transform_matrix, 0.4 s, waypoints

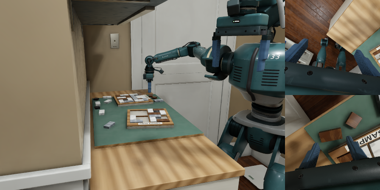R 66 -710 61, 0 0 -100, 68 74 0, 63. L 480 96 335, 0 0 -100, 0 -100 0, 110. Base. Camera 1024 361 398, -62 -74 -25, -77 64 -1
right matrix: -0.736 0.677 -0.002 0.066 0.677 0.736 0.002 -0.710 0.003 0.001 -1.000 0.061; gripper: 0.063
left matrix: 1.000 0.001 0.000 0.480 0.001 -1.000 0.000 0.096 0.000 0.000 -1.000 0.335; gripper: 0.110
base: 0.000 0.000 0.000

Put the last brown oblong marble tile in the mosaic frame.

right matrix: -0.727 0.687 -0.006 0.064 0.687 0.727 -0.001 -0.713 0.004 -0.005 -1.000 0.057
